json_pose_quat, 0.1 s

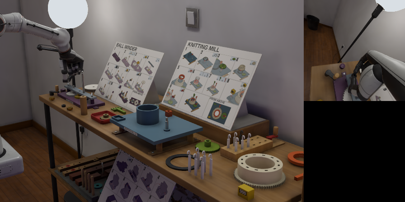R 597 326 68, 0 -1 -100, 70 71 -1, 5, tips 25 48 154, 25 84 156, 9 63 91, -14 60 82, -31 58 74. Base. Camera -296 -1737 638, 54 79 -30, 82 -57 -2
{"arm": {"position": [0.597, 0.326, 0.068], "rotation": [0.001, -0.380, -0.925, 0.003], "gripper": 0.005, "thumb": [0.025, 0.048, 0.154], "index": [0.025, 0.084, 0.156], "middle": [0.009, 0.063, 0.091], "ring": [-0.014, 0.060, 0.082], "little": [-0.031, 0.058, 0.074]}, "base": [0.000, 0.000, 0.000]}

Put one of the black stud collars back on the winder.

{"arm": {"position": [0.595, 0.327, 0.066], "rotation": [0.000, -0.380, -0.925, 0.004], "gripper": 0.000, "thumb": [0.025, 0.050, 0.153], "index": [0.026, 0.081, 0.155], "ring": [-0.015, 0.060, 0.082], "little": [-0.030, 0.058, 0.075]}}
